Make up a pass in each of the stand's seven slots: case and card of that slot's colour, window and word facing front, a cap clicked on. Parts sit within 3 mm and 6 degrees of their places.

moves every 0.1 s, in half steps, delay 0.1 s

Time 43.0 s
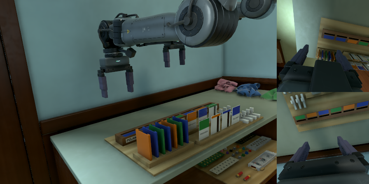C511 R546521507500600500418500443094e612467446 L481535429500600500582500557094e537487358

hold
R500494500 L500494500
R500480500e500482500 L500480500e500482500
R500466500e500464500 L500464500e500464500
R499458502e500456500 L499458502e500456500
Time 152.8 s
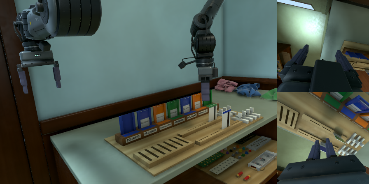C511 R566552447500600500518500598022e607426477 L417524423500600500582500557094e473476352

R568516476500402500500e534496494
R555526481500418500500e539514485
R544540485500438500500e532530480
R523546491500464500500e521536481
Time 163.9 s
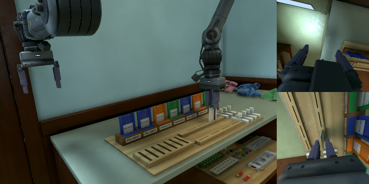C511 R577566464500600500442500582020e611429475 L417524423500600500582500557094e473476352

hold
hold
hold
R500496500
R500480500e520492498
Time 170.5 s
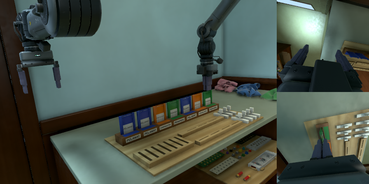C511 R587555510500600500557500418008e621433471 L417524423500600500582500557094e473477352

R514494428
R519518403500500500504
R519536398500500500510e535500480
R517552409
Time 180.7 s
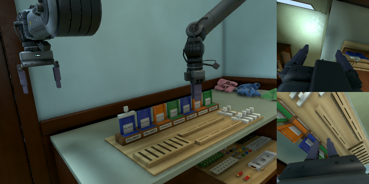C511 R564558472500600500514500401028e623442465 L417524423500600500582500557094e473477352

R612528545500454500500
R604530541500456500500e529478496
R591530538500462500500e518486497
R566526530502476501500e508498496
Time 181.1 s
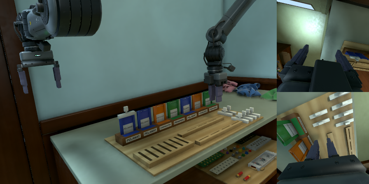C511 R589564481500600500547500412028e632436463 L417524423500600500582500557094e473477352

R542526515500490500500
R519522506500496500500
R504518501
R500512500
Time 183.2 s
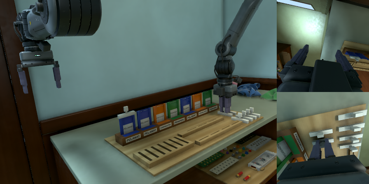C511 R599580486500600500557500418016e627444461 L417524423500600500582500557094e473476352

R491472498500502500500
R472460490500512500500
R446454480500526500500
R420452471500538500500
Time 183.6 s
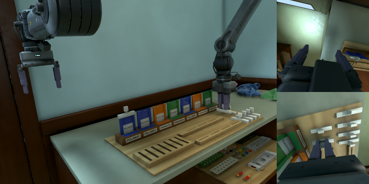C511 R597574485500600500553500415016e630441462 L417524423500600500582500557094e473476352

R401452466500546500500
R390456462500550500500e470510511
R389460461498552499500e457518511
R388462462497552500500e449524507
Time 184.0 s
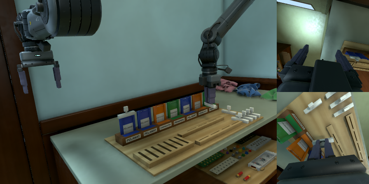C511 R576563478500600501522501403016e627440463 L417524423500600500582500557094e473477352

R389464461500552500500e444528505
R389464461500552500500e436530504
R387462460500550500500
R389462461500550500500
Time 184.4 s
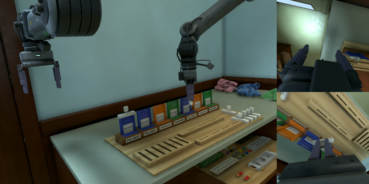C511 R551555469500600500482500402016e615446465 L417524423500600500582500557094e473477352

R389462461500552500500
R389464461500552500500
R389466461500552500500
R393474462500548500500
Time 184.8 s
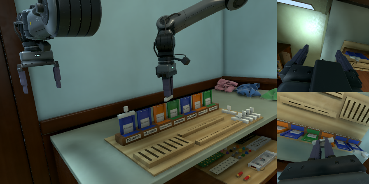C511 R526546460500600500446500416016e596453463 L417524423500600500582500557094e473477352

R404486465500544500500e406508478
R427504475500534500500
R452520483500522500500
R475532489500512500500
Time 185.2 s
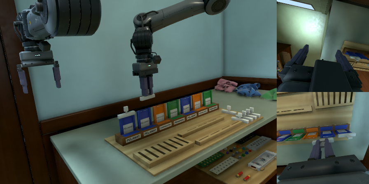C511 R505543453500600500422500438016e576456458 L417524423500600500582500557094e473476352

R488534495500506500500
R496528499
R499520502
R500512500
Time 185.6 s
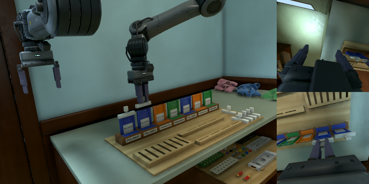C511 R502550451501600500418501443016e572458454 L417524423500600500582500557094e473476352

R500506500
hold
hold
R500500500
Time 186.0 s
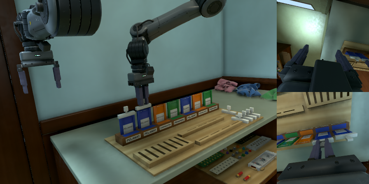C511 R502552451500600500418500442016e572458454 L417524423500600500582500557094e473476352

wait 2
R498502499
R500504497
R501510498
R500514500
R500516500
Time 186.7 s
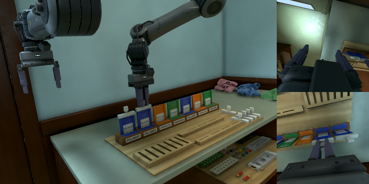C511 R502554451501600500418501442016e572458453 L417524423500600500582500557094e473476352

R500516500
hold
hold
R501496498502502501500
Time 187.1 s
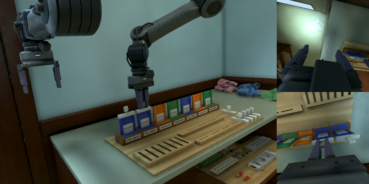C511 R502555451501600500418500442016e571459453 L417524424500600500582500557094e473476352

R501486498
R502486501
R500492500
hold
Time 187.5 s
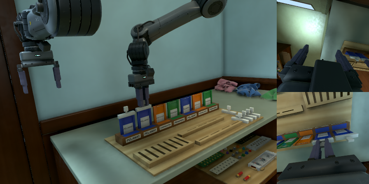C511 R502553451500600501418500443016e572459453 L417524423500600500582500557094e473476352

hold
hold
R500506500
R500510500
R500510500
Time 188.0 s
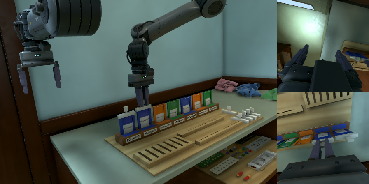C511 R502553451500600501418500443016e572459453 L417524423500600500582500557094e473476352

R500506500500500500515
R500502500500500500512
hold
hold
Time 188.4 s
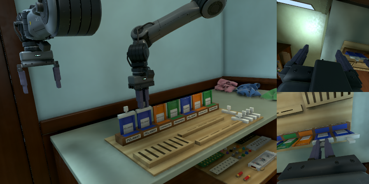C511 R502555451500600501418500443016e572459453 L417524423500600500582500557094e473476352

hold
hold
hold
hold
R500484500
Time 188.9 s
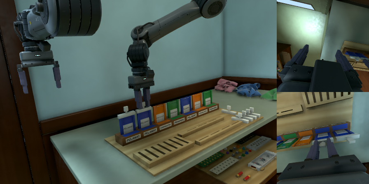C511 R502555451500600500418500443028e572459453 L417524423500600500582500557094e473476352

R500466500
R502454501
R510454501500498500500
R539472504498488499500
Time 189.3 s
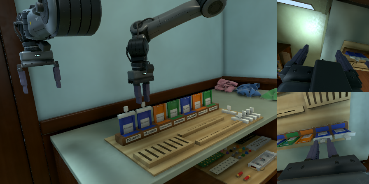C511 R502548451500600501418500443028e573458454 L417524423500600500582500557094e473476352

R570494507498476499500
R599512510500462500500e589490528
R613520512500452500500
R619524514500446500500
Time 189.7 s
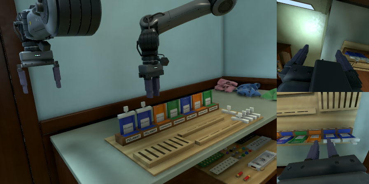C511 R516546453500600500429500429028e587457459 L417524423500600500582500557094e473477352

R619528512498444499500
R620530510498446499500
R620528513500446500500
R620528513500446500500
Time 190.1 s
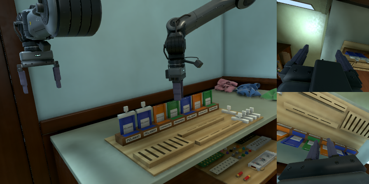C511 R542552456500600500464500407028e610451462 L417524423500600500582500557094e473477352

R619528514500446500500
R619528512499444502500e576452497
R620528513499444502500e568452494
R619528514500446500500e560460488
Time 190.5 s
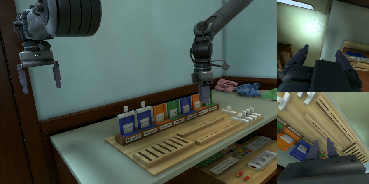C511 R569558458500600500506500400028e629442462 L417524423500600500582500557094e473477352

R616530512500446500500e551466486
R610530509500450500500e542470488
R597530512502456501500
R569528509502470501500
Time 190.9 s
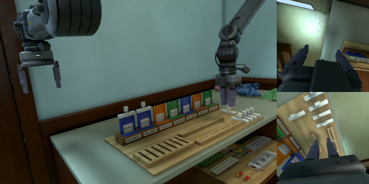C511 R595565461500600500545500411028e640434459 L417524423500600500582500557094e473477352

R541524504500486500500
R517520501
R506518500
R500512500
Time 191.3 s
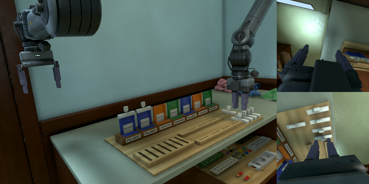C511 R606570462500600500557500418028e642434457 L417524423500600500582500557094e473477352

R500506500
R500504500
R500502500
hold
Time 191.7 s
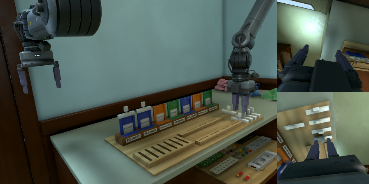C511 R606572462500600500557500418028e642435457 L417524423500600500582500557094e473477352

hold
R500510500
R498520499
R497526497
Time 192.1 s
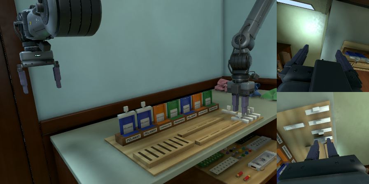C511 R606574462500600500557500418028e641436457 L417524423500600500582500557094e473477352

R500528500
R500524500
R501516498500500500472
R500508500
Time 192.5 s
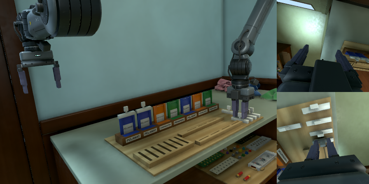C511 R606579462500600500557500418028e638441456 L417524423500600500582500557094e473477352

hold
hold
hold
hold
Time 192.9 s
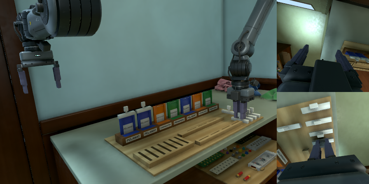C511 R606580462500600500557500418016e638441456 L417524423500600500582500557094e473477352

R500496500
R500482500
R497464500500502500500
R480440502500516500500
